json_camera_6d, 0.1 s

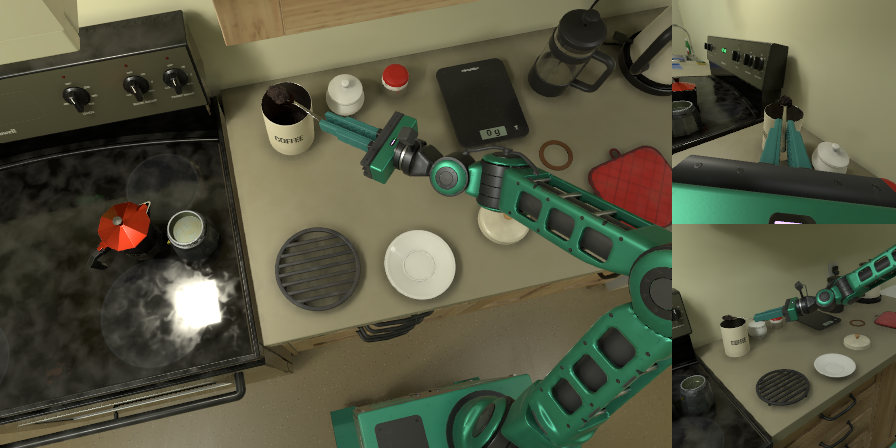R -14 -203 985, -82 -42 40, 54 -80 27, 10. Camera 1023, 0 -32 -95
{"arm": {"position": [-0.014, -0.203, 0.985], "rotation": [-0.205, -0.440, -0.874, 0.540, -0.796, 0.274], "gripper": 0.010}}

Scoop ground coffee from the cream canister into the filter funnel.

{"arm": {"position": [-0.018, -0.198, 0.980], "rotation": [-0.122, -0.396, -0.910, 0.525, -0.804, 0.279], "gripper": 0.000}}
